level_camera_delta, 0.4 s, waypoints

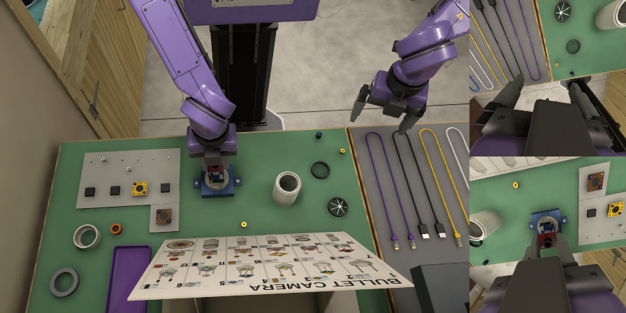R -45 680 340, 0 100 0, -100 0 -6, 35. L 314 622 413, 0 100 0, -94 0 33, 94. Base. Camera 796, 0 89 46, 100 0 0

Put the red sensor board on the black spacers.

R499509499500499501497 L500500499 B500500500
